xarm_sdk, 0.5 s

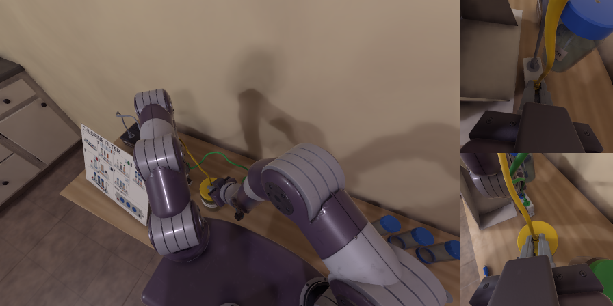R 259 220 173, 24 65 -72, 94 -34 0, 13. L 295 509 62, 20 68 -71, 96 -26 2, 13. Base. Camera 4 29 831, 53 25 -81, 42 -91 0
right.set_servo_cartesian([258.9, 220.4, 173.4, 179.9, -44.1, 70.0])
right.set_gripper_position(114)
left.set_servo_cartesian([294.7, 508.9, 61.5, 178.7, -44.9, 75.7])
left.set_gripper_position(114)
base.move(0.0, 0.0, 0.0)

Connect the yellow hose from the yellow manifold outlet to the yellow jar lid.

right.set_servo_cartesian([258.7, 220.7, 167.7, 180.0, -43.6, 69.9])
right.set_gripper_position(0)
left.set_servo_cartesian([294.6, 509.3, 56.6, 179.3, -44.3, 75.3])
left.set_gripper_position(0)
base.move(0.0, -0.1, 0.0)
